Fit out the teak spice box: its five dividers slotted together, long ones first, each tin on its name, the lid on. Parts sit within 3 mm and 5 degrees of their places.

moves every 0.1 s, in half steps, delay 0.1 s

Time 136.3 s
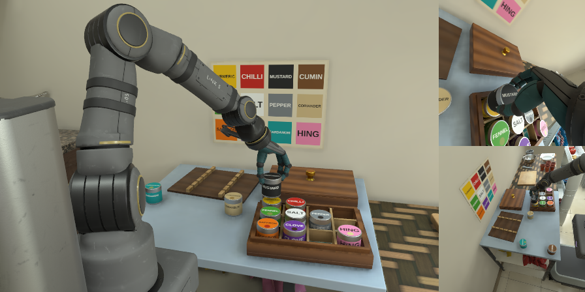C518 R533592458500600499587501549043t513509604i517565605m503565605e458503404

R632504454
R614506459500496500500
R589506467500496500500
R555504479
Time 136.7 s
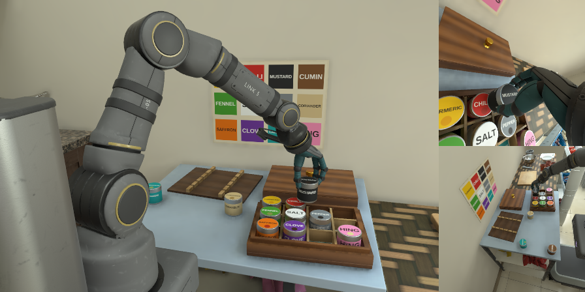C518 R552593451499600499586501551043t513509604i517565605m503565605e472507403

R528502489
R509500496
hold
hold
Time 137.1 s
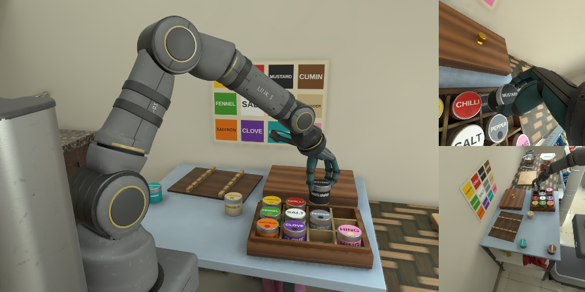C518 R556593450499600499585501552043t513509604i517565605m503565605e475507402

hold
hold
hold
R498500501
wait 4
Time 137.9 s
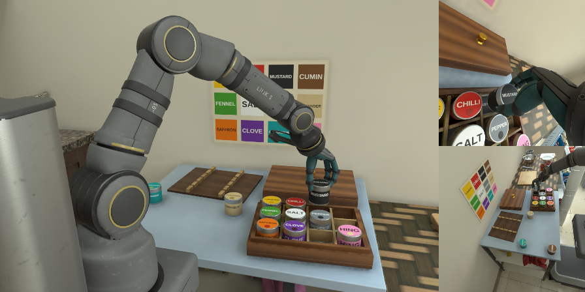C518 R555593450499600499585501552043t513509604i517565605m503565605e474507402

R504516501501500498500
R505536503499500498500
R505558503
R501568502
R500562500
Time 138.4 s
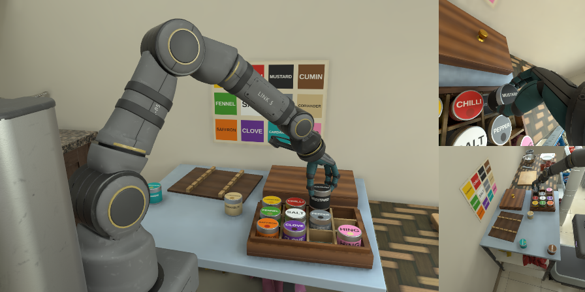C518 R556598450500600499585500552043t513509604i517565605m503565605e476509404

R501550498
R500530500
hold
hold
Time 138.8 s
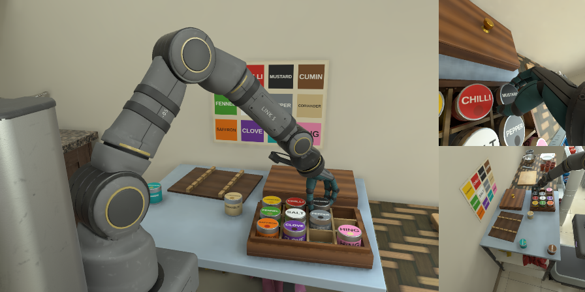C518 R556607450500600499585500552043t513509604i517565605m503565605e480512405

Rt499515499
hold
hold
R500500500t500508499i500496499m500497499
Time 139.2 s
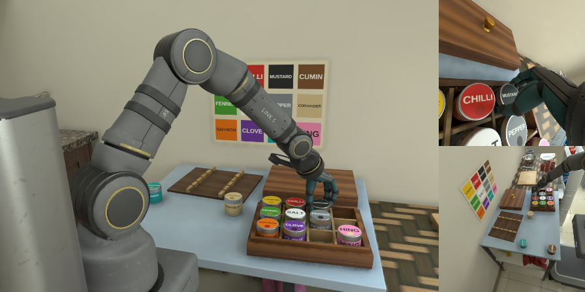C518 R556607450500600499585500552043t512509605i517565605m503565605e481512405

Rt501500500i500501500m500499500
R500502500t501499500m500501500
Rt501499500i500502500m500502500
Rt500498500i500502500m500503500
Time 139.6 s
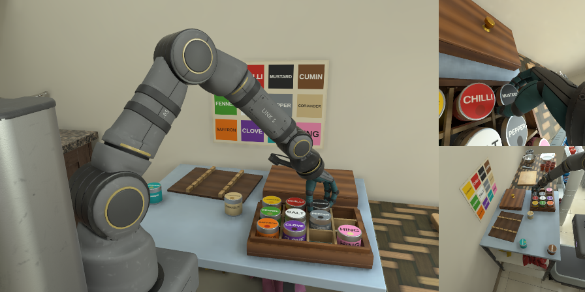C518 R556607450500600499585500552046t512507605i517566605m503566605e481512405

R500496500t500498500i500503500m500503500
R500476500t500492500i500509500m500510500
R495456503t500492500i500512500m500512500
R470450511500502500500t500494500
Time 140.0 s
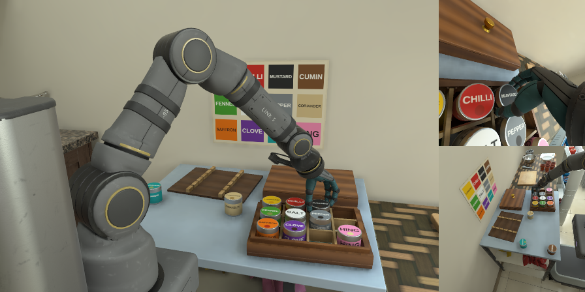C518 R556606450500600499585500552057t512502605i518572606m503573605e480512405

R438458523t500498500
R408474536500504500500m501501500
R387486545
R378496549500504500500
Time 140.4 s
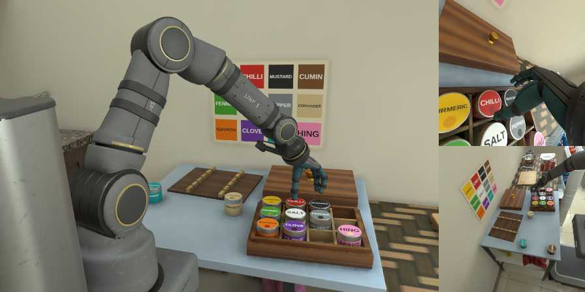C518 R543599455501600499586500551068t512498605i518580605m503580605e467507407

R373498550500504500500
R373502550499506502500
R373506550
R375514550499504502500
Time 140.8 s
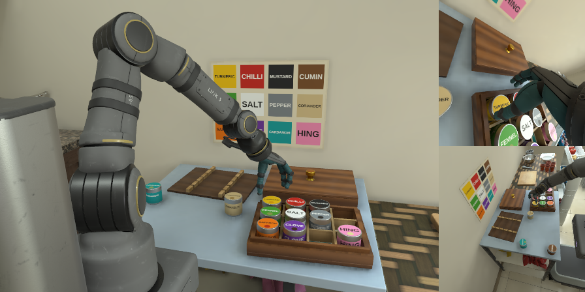C518 R525599462500600499588500548068t512499605i518580605m504579605e455506410

R382520548502504501500
R399522540
R422522531500504500500
R452516518500502500500
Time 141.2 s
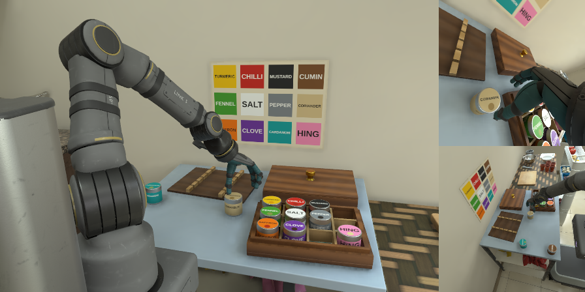C518 R505603470500600500589500546068t512499605i518580605m504579605e437509413

hold
hold
hold
hold
R500526500499498502500t501504500i500495500m500495500
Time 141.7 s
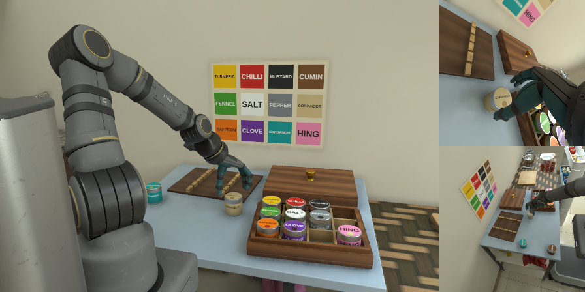C518 R502604471500600500589500545068t512499605i518580605m504579605e434510414

R500546500499496502500t501510500i500489500m500489500
R502546501t500511500i500488500m500488500
R502528501t500510500i500489500m500489500
Rt500509500i500495500m500495500
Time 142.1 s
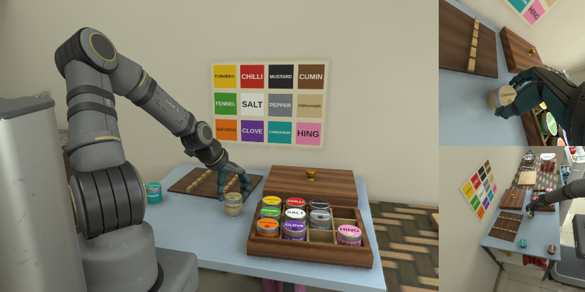C518 R502609471499600500588501547052t513506605i518570605m504570605e436512417

Rt500499500i500499500m500499500
Rt500504499i500497499m500499499
Rt501509499i500494499m500497499
Rt501513499i500492499m500495499
R500498500
R502486501t501514498i500490499m500493499
R502468501
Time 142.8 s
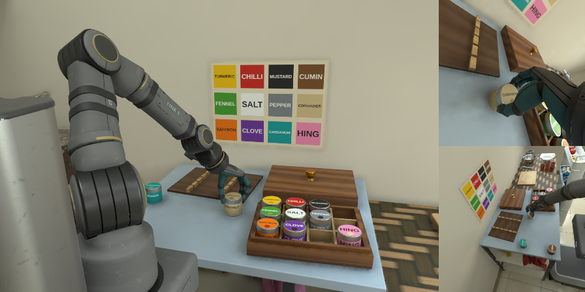C518 R502610471499600500588501547044t513510605i518566605m504567605e436512417

R502434501
R505406497i499491499
R527404484
R556420467498498499500
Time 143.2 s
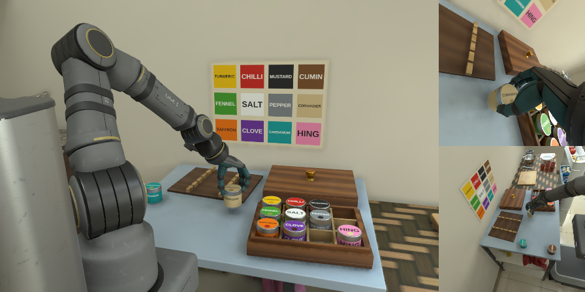C518 R502602471499600500588501547043t513509604i518565605m504566605e435509412

R590452449
R612476434498496499500
R622492426
R625498423500496500500
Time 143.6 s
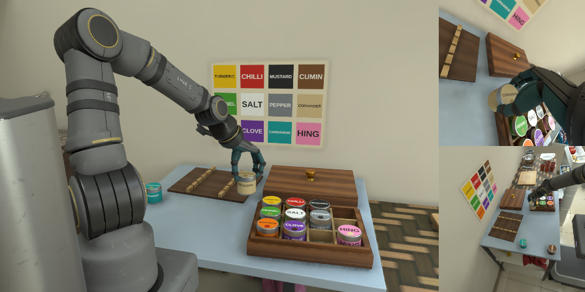C518 R514592464499600499588501548043t513510604i518565605m503566605e443504405

R627498424
R628498422
R630498422502498499500
R630498420
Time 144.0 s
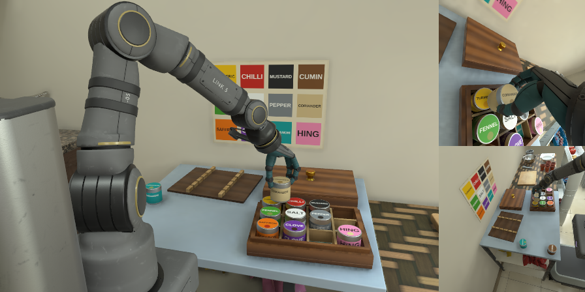C518 R537592450499600499587501550043t513510604i518565605m503566605e461502401

R628502420501496498500
R623504423
R606506433t500515499e572526492
R586506448500498500500e557524496
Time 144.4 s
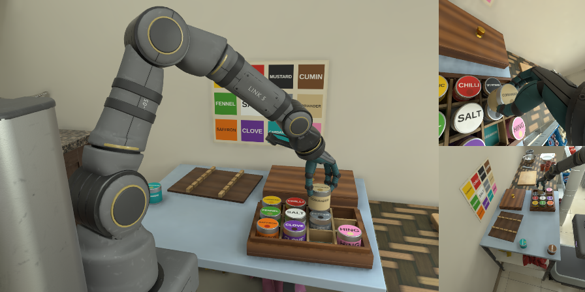C518 R555592439500600499586501551043t513510604i518565605m503566605e472505398

R552504466e535516499
R527502484
hold
hold
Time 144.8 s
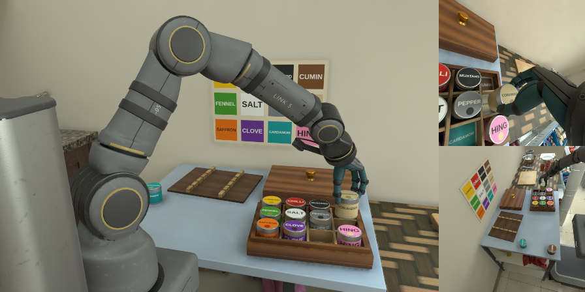C518 R566593432499600499585501552043t513510605i518565605m503566605e480508398

hold
R502516501
R503536503
R503558503
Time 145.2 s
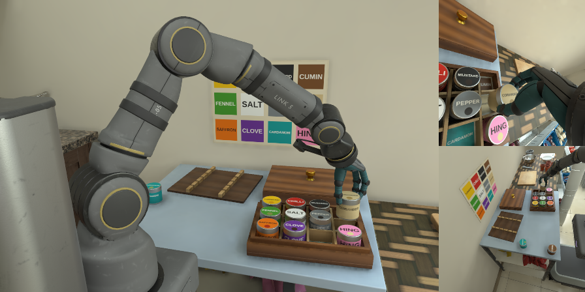C518 R567595432500600499585501552043t513510605i518565605m503566605e481509398

R501568502
R499562502
R500548500
R500528500
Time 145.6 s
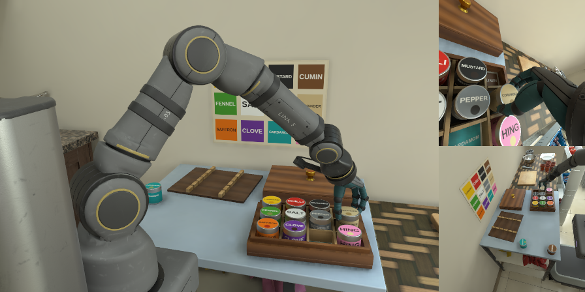C518 R567604432500600499585501552043t513510605i518565605m503566605e485511398

hold
hold
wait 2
R500502500t500507500i500496500m500497500
Rt501500500i500499500m500499500
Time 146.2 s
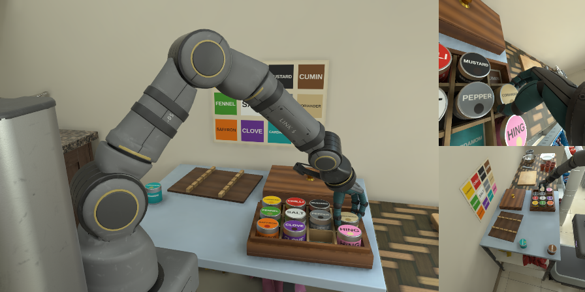C518 R567607432500600499585501552044t513509605i518566605m503566605e487513398

Rt500499500i500501500m500501500
Rt500499500i500502500m500502500
Rt500498500i500502500m500503500
R499496502t500498500i500503500m500503500
R499478502t500492500i500509500m500509500
R495458503t500492500i500511500m500511500
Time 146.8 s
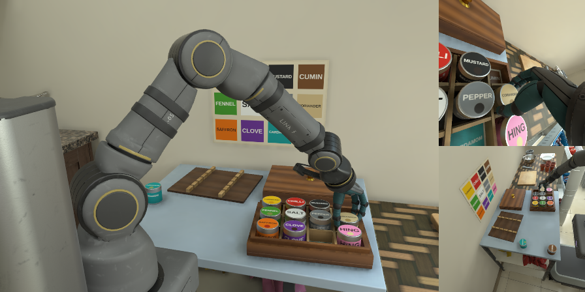C518 R567607432500600499585501552049t513506605i518568605m503569606e487513398

R469450515500488500500
R441458530500476500500
R407474546500464500500
R388486556500458500500i500501500
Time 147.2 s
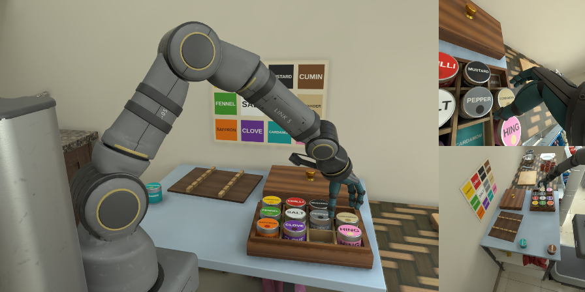C518 R563601434500600499583501556068t513499605i518579606m503579606e482509397

R379494559500454500500
R377498561499452502500t500501500
R378500563501452502500
R381500566501452502500
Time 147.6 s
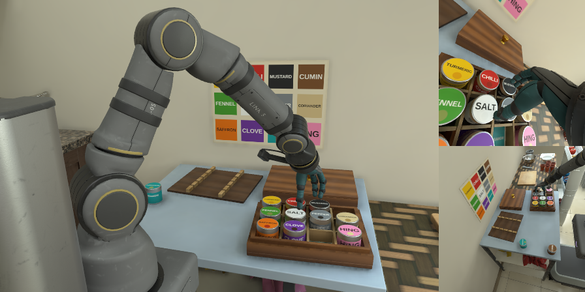C518 R544599444501600499566500575069t513498605i518580606m503580606e475504392

R384500571501452502500
R388500574500452500500
R389500578500450500500
R389500578500452500500
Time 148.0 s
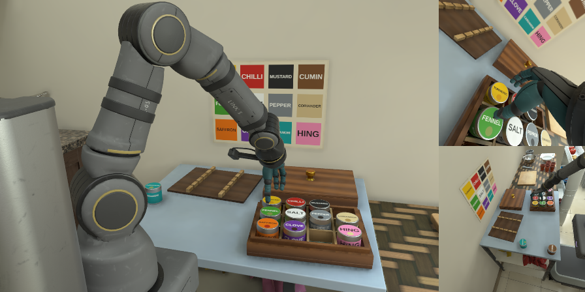C518 R525599455500600500544500590068t513499605i518580606m503580606e471502391

R385498577501452502500
R382498573501454502500
R377498567501454502500
R377500561500454500500
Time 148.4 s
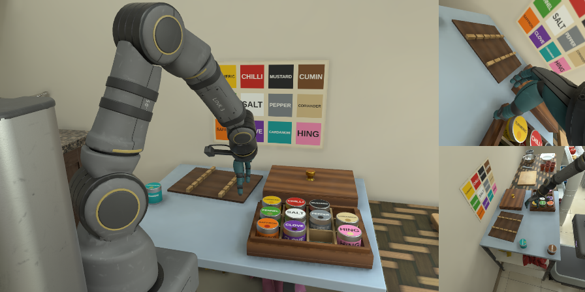C518 R503599469500600500514500599068t513499605i518580606m503580606e468502394

R372500554500454500500
R371500549500454500500
R369498542499456502500
R368498540499454502500
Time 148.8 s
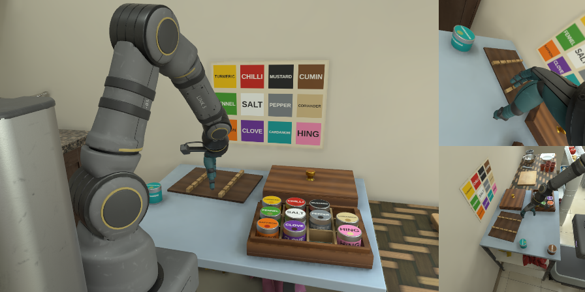C518 R485599477500600500491500600068t513499605i518580606m503580606e466502396

R368500540501454502500
R369504544502454501500
R374512548502454501500
R382520550500456500500
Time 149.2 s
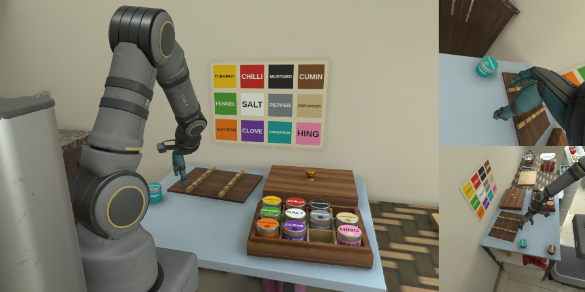C518 R463599484500600500466500594068t513499605i518580606m503580606e465503401

R402524545499460502500
R422524538499468502500
R453516523
hold
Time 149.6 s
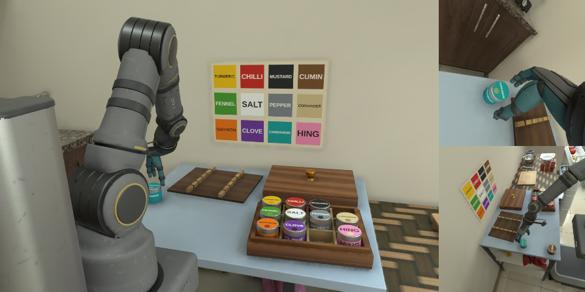C518 R446603492500600499445501583068t513499605i518580606m503580606e465508410

R495502503502498501500
hold
hold
hold
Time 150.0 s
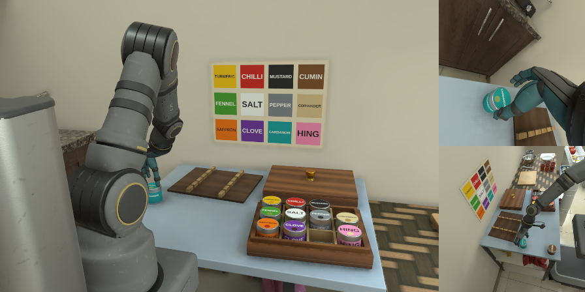C518 R443604493500600500442500581068t513499605i518580606m503580606e465509412

R502526499t500504500i500495500m500495500e503510513
R503546497500498500500t500509500i500490500m500489500
R501548496t500510500i500489500m500488500
Rt500510500i500489500m500488500
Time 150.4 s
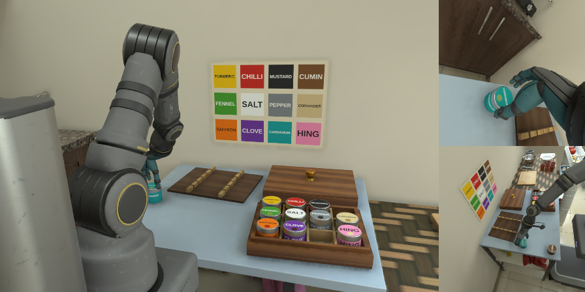C518 R443607493500600500441500581060t513503605i518575606m503575606e466510414

Rt500509500i500496500m500495500
Rt500497500i500495500m500500499
Rt500502499i500498499m500498499
R502500501t500507499i500494499m500496499
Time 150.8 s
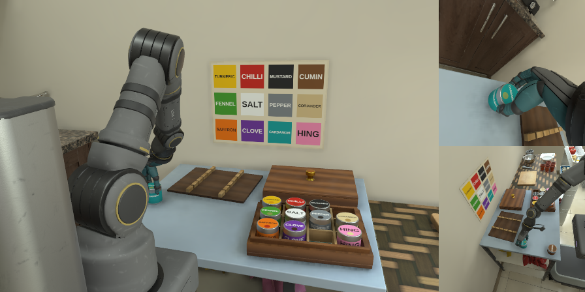C518 R443610493500600500441500581046t513508605i518567606m503568605e467512415

Rt501515498i500493499m500495499
R502496501t501513499
R502486501t501515498i499491499m500493499
R502468501
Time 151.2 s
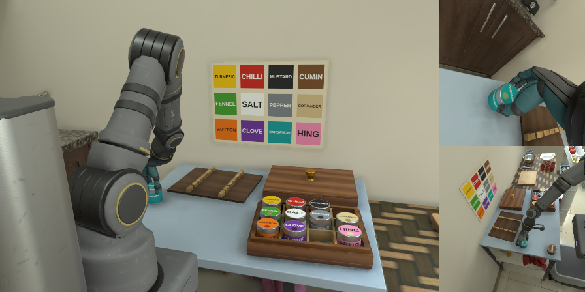C518 R443611493500600500441500581044t513510604i518566605m503566605e467512415

R500434500
R505406497
R525402484
R550418466500502500500
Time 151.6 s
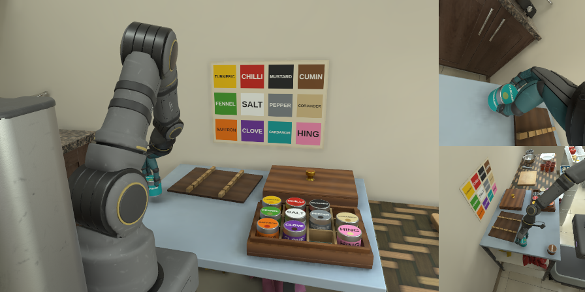C518 R443600493500600500441500581043t513510604i517566605m503566605e462506408

R580450446
R600474433
R612492426498502499500
R615498423
